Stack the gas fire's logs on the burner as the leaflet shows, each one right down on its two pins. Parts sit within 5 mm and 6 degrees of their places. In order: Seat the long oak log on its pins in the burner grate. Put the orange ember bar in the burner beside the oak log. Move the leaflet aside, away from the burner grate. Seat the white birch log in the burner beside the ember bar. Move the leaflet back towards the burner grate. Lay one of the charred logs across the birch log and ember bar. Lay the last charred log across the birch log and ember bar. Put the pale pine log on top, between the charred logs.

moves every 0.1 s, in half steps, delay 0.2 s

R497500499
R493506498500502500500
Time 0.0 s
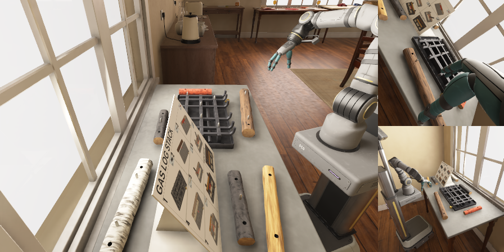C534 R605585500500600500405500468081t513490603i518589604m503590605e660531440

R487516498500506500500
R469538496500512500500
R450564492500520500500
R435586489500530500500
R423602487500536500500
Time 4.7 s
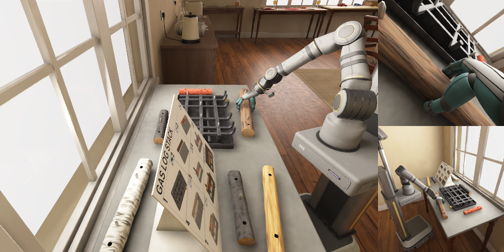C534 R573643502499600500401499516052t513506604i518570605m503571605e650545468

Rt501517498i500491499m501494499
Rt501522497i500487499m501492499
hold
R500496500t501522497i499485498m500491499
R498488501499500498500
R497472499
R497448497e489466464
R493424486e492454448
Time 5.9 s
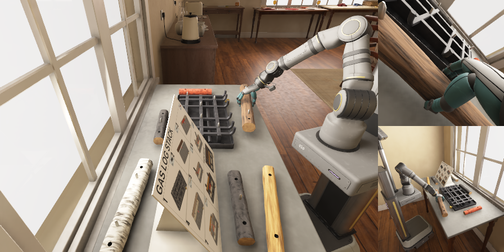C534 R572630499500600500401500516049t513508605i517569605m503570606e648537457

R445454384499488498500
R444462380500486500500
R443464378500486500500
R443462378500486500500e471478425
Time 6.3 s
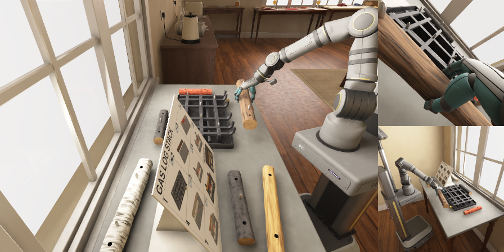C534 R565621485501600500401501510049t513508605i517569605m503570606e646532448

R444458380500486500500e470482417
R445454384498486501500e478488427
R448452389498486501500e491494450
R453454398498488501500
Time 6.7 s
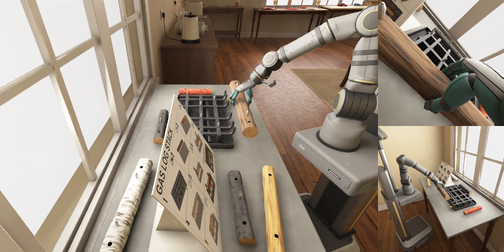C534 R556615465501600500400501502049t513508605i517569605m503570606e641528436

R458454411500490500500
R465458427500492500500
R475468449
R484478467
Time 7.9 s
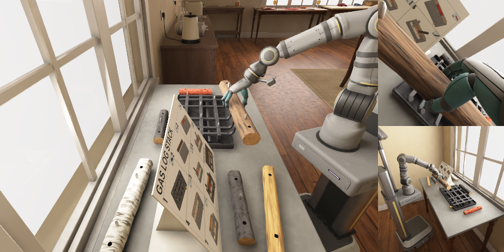C534 R545604441501600500400501493049t513508605i517569605m503570606e640527430

B503450460
B504441453
B504435448
B504433446
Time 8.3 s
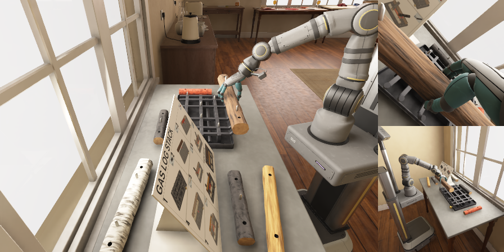C534 R542604461501600500400501500049t513508605i517569605m503570606e636527442

B503434447
B503439451
B503446456
B503456465
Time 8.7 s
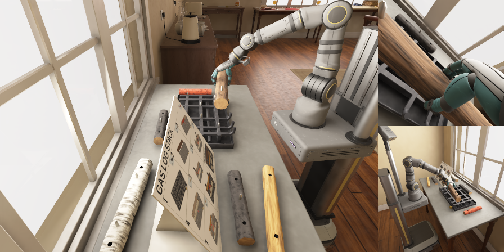C534 R539604503501600500401501515049t513508605i517569605m503570606e629527471

B503469475
B502484487
R499496496
hold
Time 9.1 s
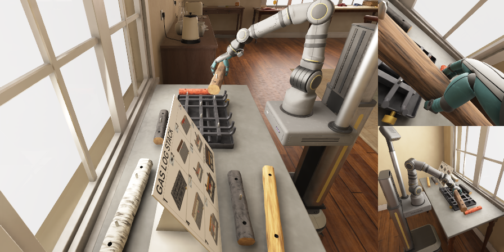C534 R541604533501600499403501525049t513508605i517569605m503570606e627527491

hold
hold
R497496500
R494498492
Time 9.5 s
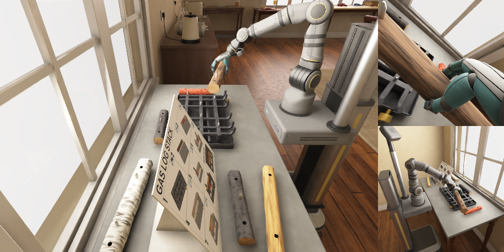C534 R541604534501600500403501526049t513508605i517569605m503570606e627527492

R485500484501498502500
R468506467501496502500
R449510449501492502500
R428514427500490500500
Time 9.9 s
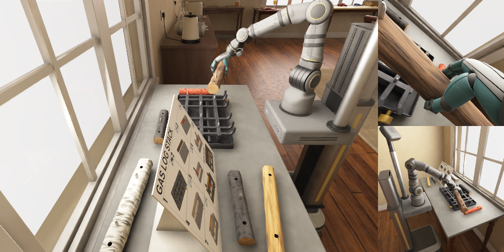C534 R540604534501600500403501526049t513508605i517569605m503570606e627527492

R414518413500488500500
R405520402500486500500
R400522395498484501500
R399520394498484501500
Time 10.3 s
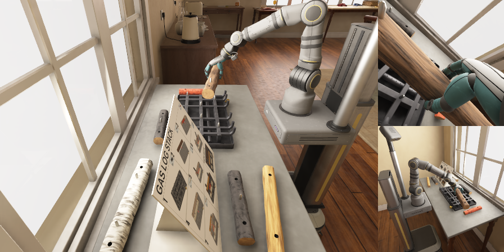C534 R530607524500600500402500521049t513508605i517569605m503570606e618527487

R399518394498484501500
R400512395500484500500
R402510397500486500500
R413510408500488500500e437542453
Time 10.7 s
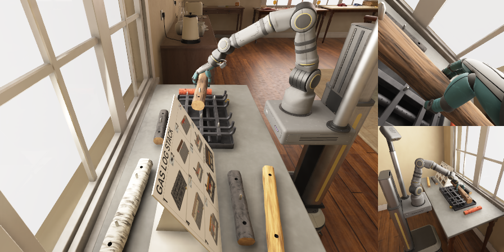C534 R514611506500600500401500512049t513508605i517569605m503570606e605531478

R427512423500490503500e447540460
R450514448t502522497i501486499m499492498
R471514470500496503500
R487510487
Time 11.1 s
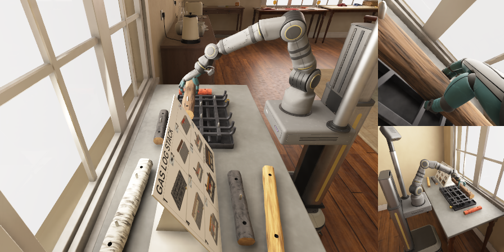C534 R497614489501600500400501504049t513508605i518569605m503570606e593539469

hold
R498498501
hold
hold
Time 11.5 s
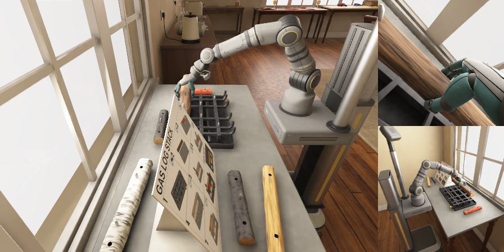C534 R495616486500600500400500503049t513508605i519569606m502569605e591540468

hold
hold
hold
R501494502
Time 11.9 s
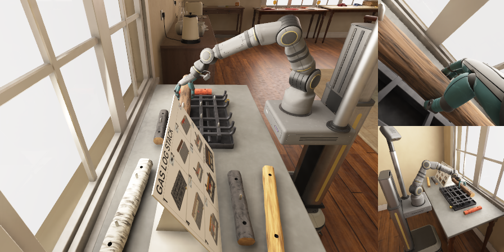C534 R495616487500600500400500503049t513508605i519569606m502569605e591540468

hold
hold
R503510500497498500500
R503524500494498499500
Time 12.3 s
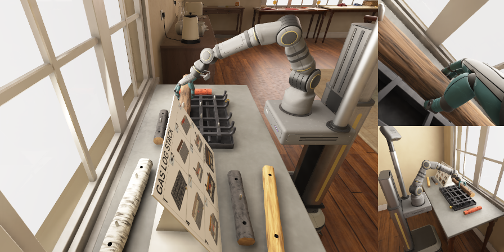C534 R495616487500600500400500503049t513508605i519569606m502569605e591540468

R501534502
R501534502
R501530502
R501526502
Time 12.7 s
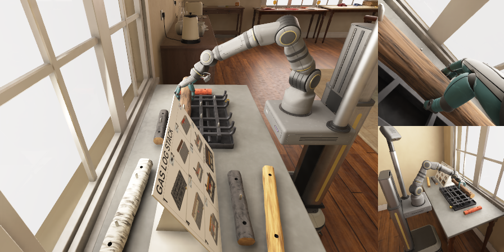C534 R495619486500600498400500502049t513508605i519569606m502569605e590541470

R501522502
R500518500
R500518500
R500518503
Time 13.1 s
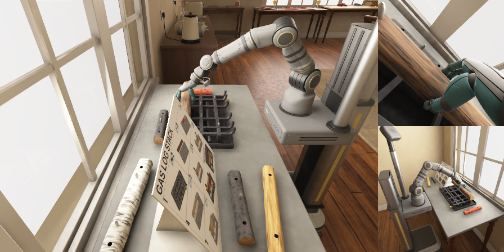C534 R495625487500600498400500502049t513508605i519569606m502569605e588542471

R501520502
R501518502
R501512502
hold
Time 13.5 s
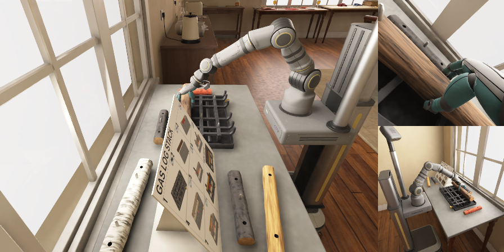C534 R495628486500600498400500502049t513508605i519569606m502569605e587543471

hold
Rt500523497i499486498m501492499
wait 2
Rt500512499i500493499m500496499
Rt501500500i501500500m499500500
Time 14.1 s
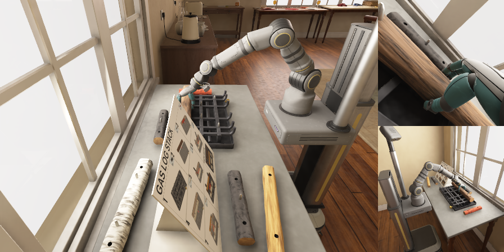C534 R495630487500600498400500502051t513507605i519569606m503570605e586543472

R500496500t500499500i500501500m499501500
R500494500t500499500i500502500m500502500
R500482500t500499500i500502500m500502500
R501466502
R501436504500502500500t500496500i500505500m500505500
R502412509500508500500t500497500
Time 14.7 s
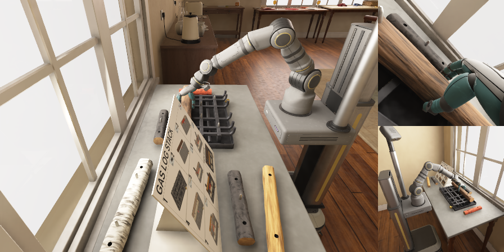C534 R495628486500600498400500502055t513505605i519572606m503572605e587543471

R501408520500520500500t500498500i499503500m501503500
R502422534500534500500
R503448549500544500500
R505468560500548500500t499501500
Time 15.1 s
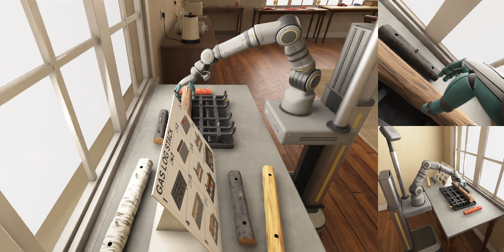C534 R495616488500600498400500508061t513502605i518576606m503576605e591540470

R505482570502550499500e489520468
R506490580502550499500e482524471
R506494590502550499500e474528477
R506496600502550499500e468530490
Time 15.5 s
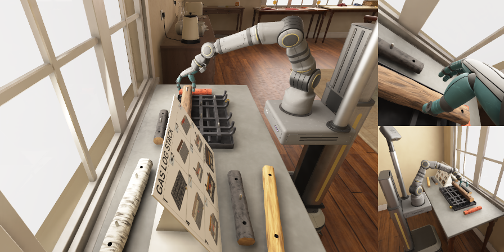C534 R496610498499600498406500535061t513503605i518576606m503576605e592541465

R507498610500548500500e463532499
R508500615503548500500e458536508
R507500617503548500500e454540516
R509500619502550499500e452542523
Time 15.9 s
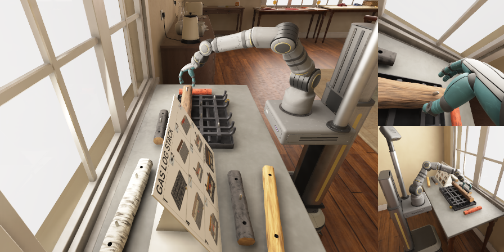C534 R497609514499600498419501559061t512503605i518576606m503576605e587545463

R509502619500550500500e448546531
R509504616500550500500
R508508612500550500500
R507512605502548499500
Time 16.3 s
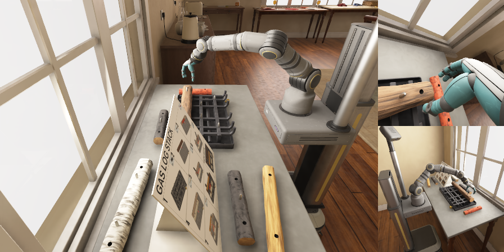C534 R498610533499600499439500579061t512503605i518576606m503576605e579552466

R508514596502548499500
R506518587502548499500
R505524576500550500500
R504534566500550500500
